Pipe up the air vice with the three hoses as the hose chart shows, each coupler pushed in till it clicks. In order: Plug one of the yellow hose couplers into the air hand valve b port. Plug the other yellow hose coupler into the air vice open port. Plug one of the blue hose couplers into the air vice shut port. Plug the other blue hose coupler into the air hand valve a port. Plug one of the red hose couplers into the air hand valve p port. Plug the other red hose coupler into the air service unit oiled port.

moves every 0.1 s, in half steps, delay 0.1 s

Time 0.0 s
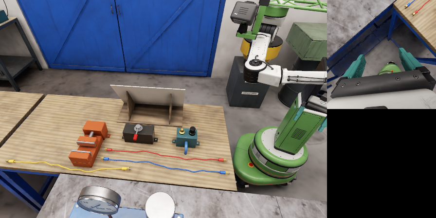C543 R667667402466586461420495560094e608622450

hold
R493498501e492492503
R482496504e481482506
R459494510499502502500
R435492517497504501500
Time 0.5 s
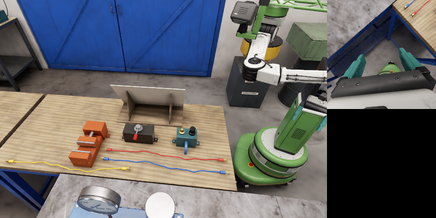C543 R665666403465586461420495560094e607620450

R414488519e427508546
R401486523497504501500e419512558
R392484526497506501500
R390486527497506501500
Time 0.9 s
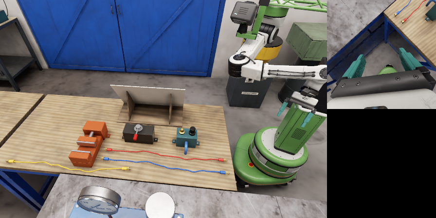C543 R646664407464584460422496563094e592621459

R390486527497506501500
R390484527496504503500
R391484530496504503500
R393484533497506501500
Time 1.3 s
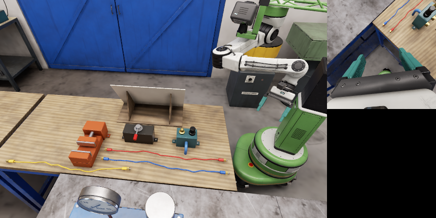C543 R622660413462583459424497565094e575619476

R398484542497506501500
R402482551497506501500
R406482557497504501500e456462608
R409482564497504501500e461458617
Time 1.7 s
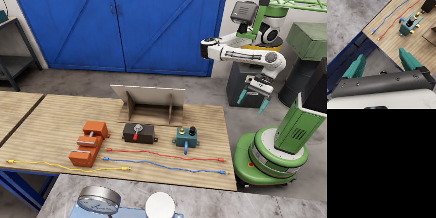C543 R603657421460582459427498568094e562617497

R411482569496506503500
R412482572
R413482570497506501500
R411482569497506501500
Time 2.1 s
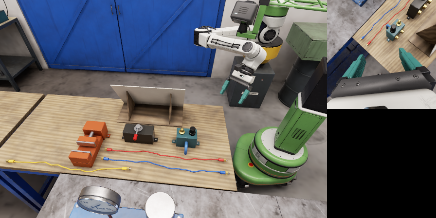C543 R581653438457581459429499571094e556611523

R413482570497506501500
R414482573497506501500
R419484575496508503500
R425486581498510504500
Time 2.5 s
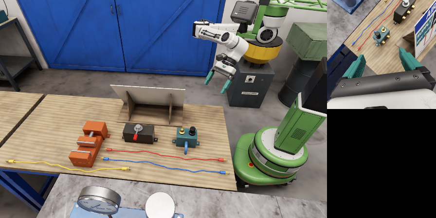C543 R563650453455579459433500574094e557611550

R436486591498512504500
R443488599498514504500
R448490602498518504500
R449490604498518504500
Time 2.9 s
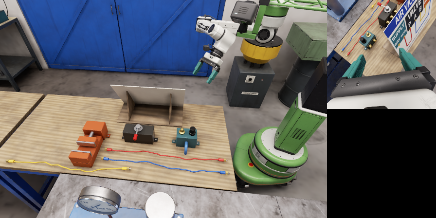C543 R549647473449577462440500580094e564612573

R451490605498518504500
R451492605499518506500
R451492605499518506500
R453490606498518504500
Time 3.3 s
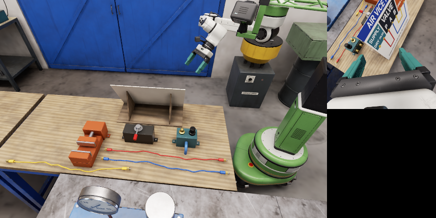C543 R539645495442575468451499587094e578613593

R455490607498518504500
R457492606500518504500
R465494608500518504500
R475494611498518504500
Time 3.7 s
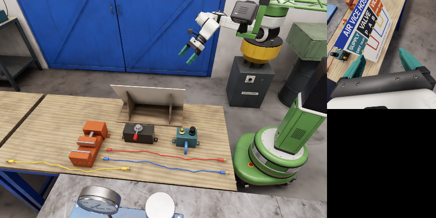C543 R529643518436573476463498593094e593615607

R487496614497520505500
R496498614497520505500
R500498614500518504500
R502498615500518504500
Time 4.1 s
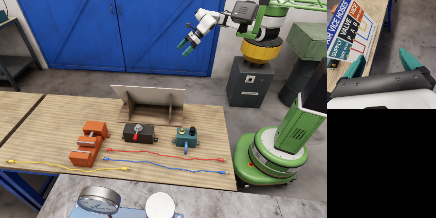C543 R527643542431570484476499597094e611619617

R502498615498518504500
R502498615498518504500
R503498609498516504500
R502500598498516504500
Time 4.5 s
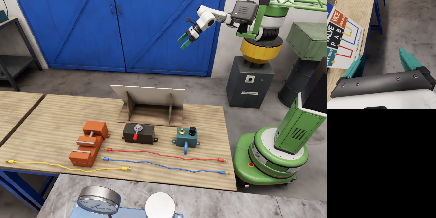C543 R527642567427568492489500599094e629622623

R501500572498512504500
R501500547501508503500
R501498525
R500500509500502500500
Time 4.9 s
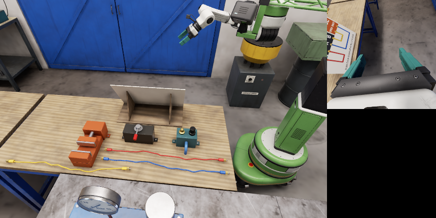C543 R528643581426567497496500600094e639625624

R501500503
hold
hold
B501499501
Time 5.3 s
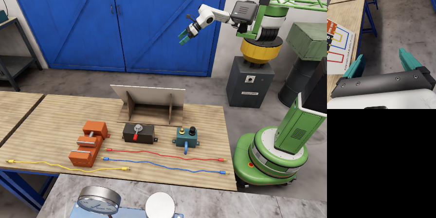C543 R528643582426567498497500600094e640625624

B505496505
B509492510
B513488515
B518484519
